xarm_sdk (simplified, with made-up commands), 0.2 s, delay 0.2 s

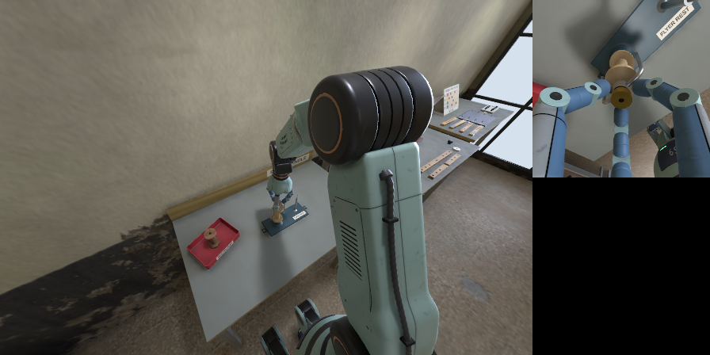R 417 -122 163, 1 0 -100, -97 -24 -1, 29, tips 0 -22 146, 19 11 146, -19 11 147. Base. Head -32 43. Camera 47 166 735, 62 -39 -68, -53 -85 0
arm.set_servo_cartesian([417.3, -121.5, 163.2, -179.5, 0.1, -76.3])
arm.set_gripper_position(172)
arm.move_thumb(0.0, -22.4, 146.4)
arm.move_index(19.3, 11.3, 146.5)
arm.move_middle(-19.4, 11.1, 146.5)
base.move(0.0, 0.0, 0.0)
head.move(-31.8, 43.0)

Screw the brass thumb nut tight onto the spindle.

arm.set_servo_cartesian([417.4, -121.5, 164.1, -179.4, -0.2, -25.2])
arm.set_gripper_position(175)
arm.move_thumb(0.0, -22.0, 146.4)
arm.move_index(19.9, 11.4, 146.4)
arm.move_middle(-19.6, 11.1, 146.5)
base.move(0.1, 0.0, 0.0)
head.move(-31.7, 43.0)
